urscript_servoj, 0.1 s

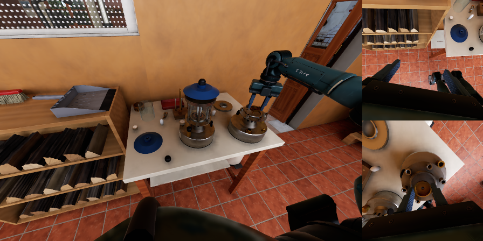R joints 95 63 -89 68 -89 96 42, 507 -487 166, -1 1 -100, -60 -80 -1, 43. L joints 140 99 -100 130 -77 101 19, 320 379 292, 41 -11 -91, -26 -97 0, 110. Torso joints 353. Base. Camera 112 -20 490, 75 -18 -64, -23 -97 0
servoj([1.6633, 1.0947, -1.5588, 1.1818, -1.5551, 1.6787, 0.7367]) # right
rq_move(156) # right
servoj([2.4501, 1.7274, -1.7449, 2.2616, -1.3495, 1.7700, 0.3380]) # left
rq_move(0) # left
set_torso([0.353])
set_base([0.000, 0.000, 0.0000])

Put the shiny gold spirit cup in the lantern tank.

servoj([1.6476, 1.0955, -1.5611, 1.1827, -1.5547, 1.6635, 0.7365]) # right
rq_move(167) # right
set_base([0.000, 0.000, -0.0001])
